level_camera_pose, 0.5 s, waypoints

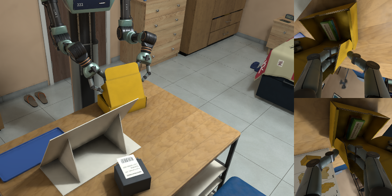R -175 801 1271, 56 82 -12, 61 -31 73, 20, tips 0 -19 146, 12 18 147, -12 18 147. L 16 801 1394, -16 80 -58, 90 35 24, 20, tips 0 19 146, 12 -18 147, -12 -18 147. Base. Camera 955, 4 56 83, 100 -7 0
R456700568556582488561469573020t500500500i500500500m500500500 L504700598484580442590535524020t500500500i500500500m500500500 B500500500

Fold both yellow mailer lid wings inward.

R456700568556582487562469572009t500507500i500495500m500495500 L504700598483580442590536524008t500495500i500506500m500506500
